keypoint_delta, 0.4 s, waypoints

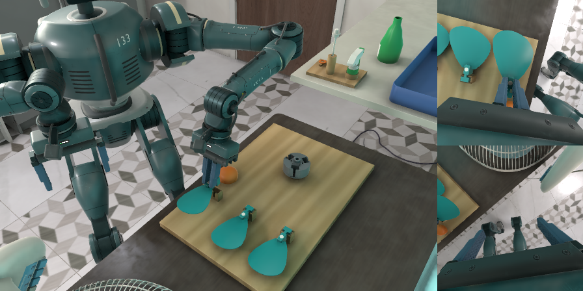R -321 558 589, 0 100 0, -91 0 -42, 110. L -50 678 680, -17 97 -20, -77 0 63, 12. Base. Camera 779, -3 64 77, 100 4 0

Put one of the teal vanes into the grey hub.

L558477522499499517468498522
